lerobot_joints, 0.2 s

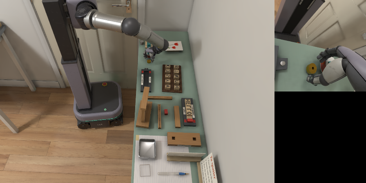R joints 105 36 31 83 -20 -59 -126, 434 -163 33, 0 0 -100, -59 81 0, 46, tips 13 10 105, 20 69 105, 6 69 106, -8 33 55. Torso joints 803. Base. Camera 234 -1249 1075, 7 61 -79, 99 -11 0
{"j1.pos": 104.6, "j2.pos": 36.3, "j3.pos": 31.1, "j4.pos": 82.5, "j5.pos": -20.2, "j6.pos": -58.9, "j7.pos": -126.1, "grip.pos": 57, "thumb_x.pos": 12.6, "thumb_y.pos": 9.9, "thumb_z.pos": 104.8, "index_x.pos": 19.6, "index_y.pos": 69.0, "index_z.pos": 105.1, "middle_x.pos": 5.5, "middle_y.pos": 68.5, "middle_z.pos": 105.6, "ring_x.pos": -8.0, "ring_y.pos": 33.5, "ring_z.pos": 55.1, "t1.pos": 802.6, "forward.pos": 0.0, "left.pos": 0.0, "turn_left.pos": 0.0}

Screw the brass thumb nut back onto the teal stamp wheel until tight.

{"j1.pos": 103.8, "j2.pos": 36.1, "j3.pos": 31.3, "j4.pos": 82.0, "j5.pos": -20.2, "j6.pos": -58.6, "j7.pos": -126.5, "grip.pos": 50, "thumb_x.pos": 12.6, "thumb_y.pos": 13.9, "thumb_z.pos": 104.8, "index_x.pos": 19.6, "index_y.pos": 65.0, "index_z.pos": 105.1, "middle_x.pos": 5.5, "middle_y.pos": 63.5, "middle_z.pos": 105.6, "ring_x.pos": -7.9, "ring_y.pos": 33.5, "ring_z.pos": 55.2, "t1.pos": 802.6, "forward.pos": -0.1, "left.pos": 0.1, "turn_left.pos": 0.0}
